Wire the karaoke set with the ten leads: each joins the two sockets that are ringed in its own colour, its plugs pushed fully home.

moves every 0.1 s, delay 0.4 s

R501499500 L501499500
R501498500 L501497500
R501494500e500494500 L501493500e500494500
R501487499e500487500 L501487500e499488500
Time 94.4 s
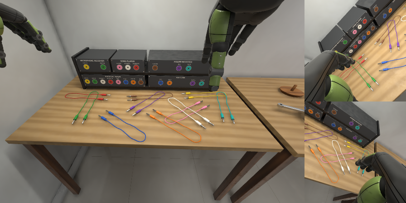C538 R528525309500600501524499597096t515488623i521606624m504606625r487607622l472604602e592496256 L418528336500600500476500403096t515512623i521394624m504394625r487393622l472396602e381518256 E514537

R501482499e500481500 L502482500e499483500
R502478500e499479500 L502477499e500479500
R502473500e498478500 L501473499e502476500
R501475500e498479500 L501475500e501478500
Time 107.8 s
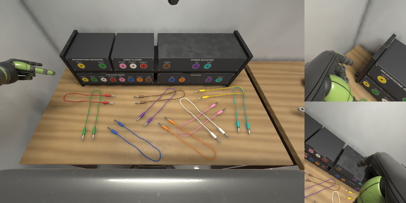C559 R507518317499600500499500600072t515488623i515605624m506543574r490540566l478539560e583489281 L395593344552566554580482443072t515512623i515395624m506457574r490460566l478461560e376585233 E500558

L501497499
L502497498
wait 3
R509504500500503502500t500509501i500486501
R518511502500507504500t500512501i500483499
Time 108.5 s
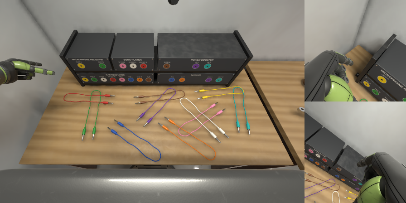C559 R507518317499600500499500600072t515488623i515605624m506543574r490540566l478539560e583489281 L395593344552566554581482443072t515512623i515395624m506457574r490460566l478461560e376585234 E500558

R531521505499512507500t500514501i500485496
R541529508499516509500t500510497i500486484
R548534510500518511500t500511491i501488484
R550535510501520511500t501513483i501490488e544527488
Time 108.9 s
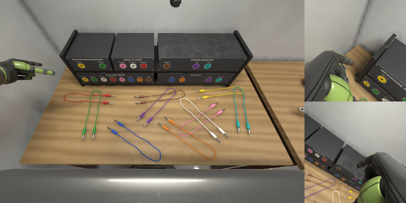C559 R509519318498600500503500600063t515492624i515597625m506543574r490540566l478539560e584489281 L395593344553566554580482443072t515512623i515395624m506457574r490460566l478461560e377585234 E500558

R550536509502520511500i501490496e542529484
R549535509503520511500t501511490i501494499e540533482 L500499499
R549536509503520511500t500511496i500495500
R549536509504520510500t500506500i500499500
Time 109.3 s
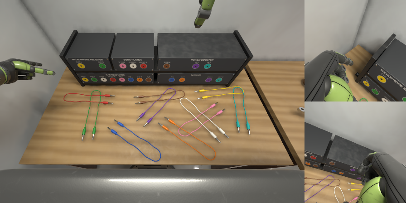C559 R526532322483599502527502596037t516508619i516578609m506543574r490540566l478539560e600498280 L395593344553566554580482443072t515512623i515395624m506457574r490460566l478461560e376585233 E500558

R549536510505521510500t500506498i501491497m500500499r500500498l501500499
R549536510506521510500t500498500i500498500m500500501r500500499l501500500
R549535510506520510500t500500499m500500501
R549535509506520509500t500502499i500499500m500500501
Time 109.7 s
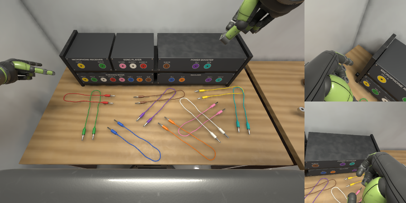C559 R547548328468594514554506584020t517522607i517570608m506543574r490540566l478539560e618513272 L395593344553566554580482443072t515512623i515395624m506457574r490460566l478461560e376585234 E500558

R549536510507520508500t501514495i502487494m500500497r500500498l500500498
R548536510508521508500t501503500i500500501m501500500r500500501l499500500
R548535510509521507500i499504502m500500501r500500501l500500501
R548535510510520507500t500495503m500500502l500500501
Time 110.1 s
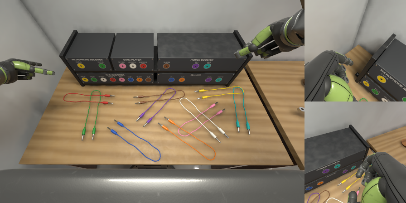C559 R568564334461586532576510564018t517523606i517567607m506543575r490540566l479539560e630532261 L395592344553566554580482443072t515512623i515395624m506457574r490460566l478461560e376585233 E500558

R546534510510520506500
R543531510509519505500
R532523508507514503500
R520515505504509502500
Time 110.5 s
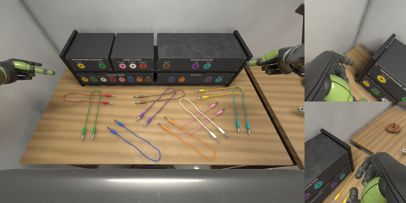C559 R587578339464578551589514543010t517529605i518564607m507543574r490540566l478539559e635546248 L395592344552566554580482443072t515512623i515395624m506457574r490460566l478461560e376585234 E500558

R509507502502504501500
hold
hold
hold
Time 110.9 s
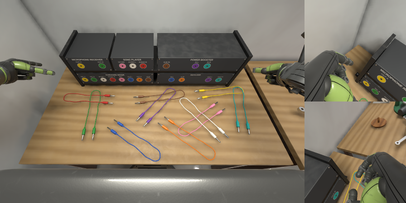C559 R606592344474567570597517520014t517527606i517568608m506543574r490540566l478539560e635550242 L395592344552566554581482443072t515512623i515395624m506457574r490460566l478461560e376585234 E500558

hold
hold
R500498500
hold
R500498499
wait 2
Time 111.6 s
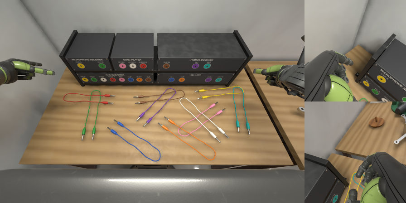C559 R608593344475566571597518518014t517527606i517568608m506543574r490540566l478539560e636551242 L395592344552566554581482443072t515512623i515395624m506457574r490460566l478461560e376585234 E500558

L509499502500497500500t500495502i500510502
L520500506500494500500t500488501i500517499
L534500510500491500500t500489501i500516497e499498525
L543501513500488500500t500489499i500512490e505506539
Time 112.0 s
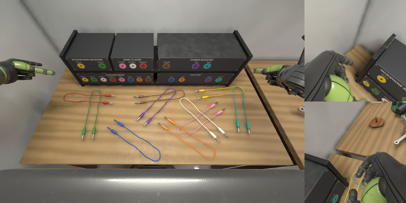C559 R608592344475566571597518518014t517527606i517568608m506543574r490540566l478539560e636551242 L395592344552566554581482443072t515512623i515395624m506457574r490460566l478461560e376585234 E500558

L548500515500487500500t500490494i501512484e520523553
L552500516500486500500t500488488i501511487e534534561
L552500515500487500500t501488484i501510492e538526561
L545499513500489500500t501489487i501509498e526504552
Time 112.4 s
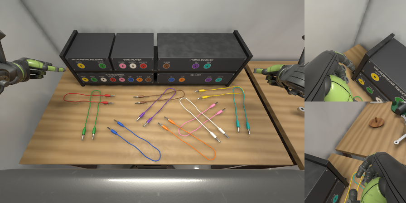C558 R608592344475566571597518518014t517527606i517568608m506543574r490540566l478539560e636551242 L403593347548566558585482450054t515502625i515411624m506457574r490460566l478461560e375584240 E500558

R500499499 L538499511500490500500t501488492i500506499e511481546
L533500509500491500500t501490497i501505500e508473542
L526501507500493500500t500497499i501503499e511479534
L519500504500495500500t500493498i502512495m500500498r500500498l501500498e510487524
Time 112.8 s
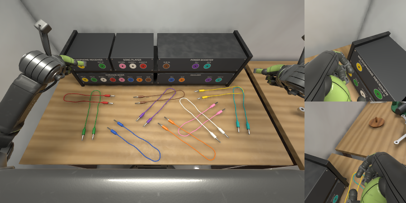C559 R608593344475566571597518518014t517527606i517568608m506543574r490540566l478539560e635550241 L427593354534566567594482470030t516486611i517426608m506457574r490460566l478461560e387595264 E500558

L509499501t500501500i500501500m500500501r501500500l501500500
Lt500498500m500500501
L499500499r500500501l500500501
hold
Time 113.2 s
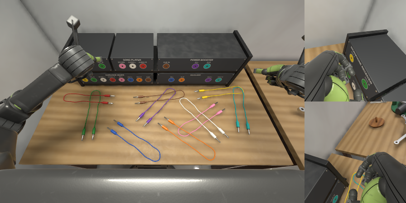C559 R608593344475566571597518518014t517527606i517568608m506543574r490540566l478539560e635550241 L440593359524566572597483483017t517477606i518433607m506457574r490460566l478461560e393587282 E500558

B500503500
B501513500
B502528499
B502540499
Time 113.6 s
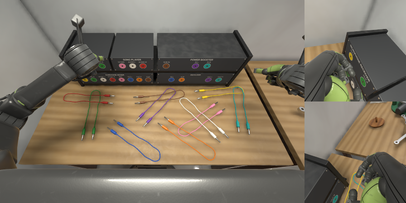C559 R608592344475566571597518518014t517527606i517568608m506543574r490540566l478539560e635551241 L441593359524566572597483484015t517474606i518433608m506457575r490460566l479461560e394585285 E500558

B502544499
B502537499
B501523499
R510503498500501501500
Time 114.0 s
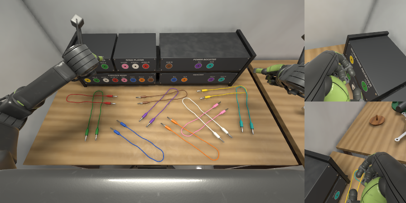C559 R606593344474566571597519518014t517527606i517568608m506543574r490540566l478539560e634550242 L440593359523566572597484483014t517474606i518433608m506457575r490460566l479461560e393585285 E500558

hold
hold
hold
hold
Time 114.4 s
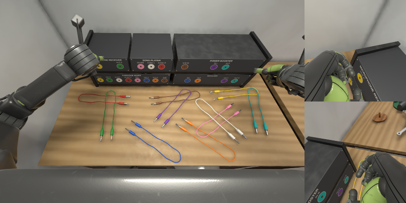C559 R609591344476566571597517518014t517527606i517568608m506543574r490540566l478539560e639550241 L442594359525566571597482483014t517474606i518433608m506457575r490460566l479461560e398585285 E500558

hold
hold
hold
hold
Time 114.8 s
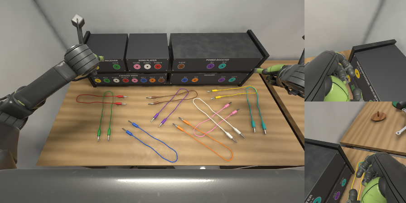C559 R607593344475566571597518517014t517527606i517568608m506543574r490540566l478539560e634551241 L441593359523566572597483483014t517474606i518433608m506457575r490460566l479461560e393585285 E500558

hold
R492503499500497499500
R482508500499492499500
R470516501498486498500
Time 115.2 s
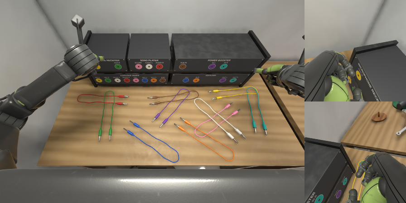C559 R608592344475566571597518517014t517527606i517568608m506543574r490540566l478539560e636551241 L441593359524566571597483483014t517474606i518433608m506457575r490460566l479461560e394585285 E500558

R461523502498481497500
R454527502498477496500
R450528502498475495500
R448528502498475495500
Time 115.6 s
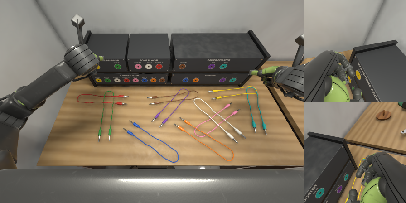C559 R603595344470567568595517525014t517527606i517568608m506543574r490540566l478539560e635550242 L441593359524566572597483483014t517474606i518433608m506457575r490460566l479461560e394585285 E500558

R448527503498475495500
R449527503499476495500
R449528503499476495500e487514535
R448528502500475495500e486524531
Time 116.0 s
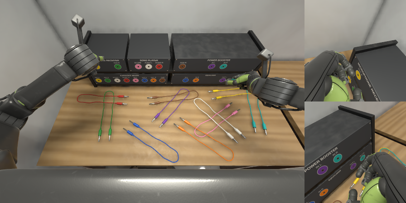C559 R582608345454572552582512556014t517527606i517568608m506543574r490540566l478539560e634550251 L441593359524566572597483483014t517474606i518433608m506457575r490460566l479461560e394585285 E500558

R448528502500475495500e484531528
R449527503500475495500e481528529
R449528503501475495500
R450529504502476495500
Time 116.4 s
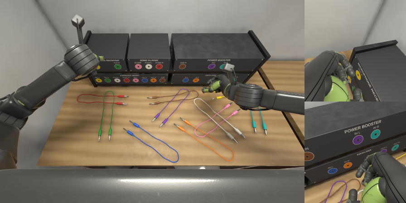C559 R558621346444577531557508582014t517527606i517568608m506543574r490540566l478539560e630552267 L442593359524566571597483483014t517474606i518433608m506457575r490460566l479461560e394585285 E500558

R452532503502476495500e471524529
R456533503502477496500e472530521
R463533502502479497500e473529516
R474525501502484497500e478521512
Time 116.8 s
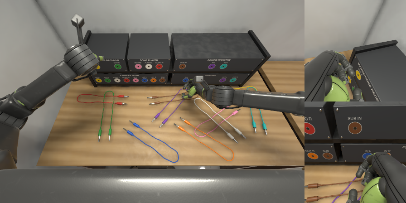C559 R535635346442581510522504597014t517527606i517568608m506543574r490540566l478539560e621564280 L441593359524566572597483483014t517474606i518433608m506457575r490460566l479461560e394585285 E500558

R485515501502490498500e485513507
R493507500e493506503
R499502499501499500500
hold
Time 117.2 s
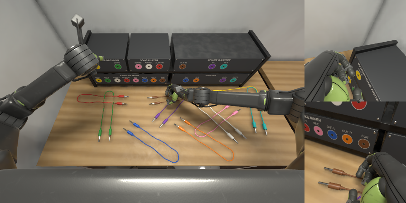C559 R517649346446584493489501599014t517527606i517568608m506543574r490540566l478539560e609575291 L442593359524566571597483483014t517474606i518433608m506457575r490460566l479461560e394585285 E500558

hold
R495501498
R490504496500501500500e494511499
R486508495e491520496
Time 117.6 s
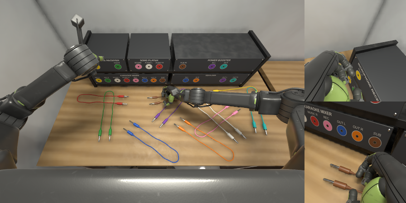C559 R515653346448585491482500598014t517527606i517568608m506543574r490540566l478539560e605579293 L442593359524566572597483483014t517474606i518433608m506457575r490460566l479461560e394585285 E500558

R485511494500501500500e489524494
R488512495e490521494
R494512497e492516495
R498509498e495511496
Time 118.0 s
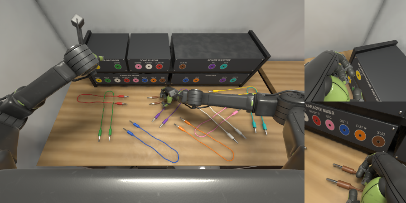C559 R512654346448585491483500599014t517527606i517568608m506543574r490540566l478539560e604581292 L442593359524566571597483483014t517474606i518433608m506457575r490460566l479461560e394585285 E500558

R500506499e497507496
Re498504498
hold
hold
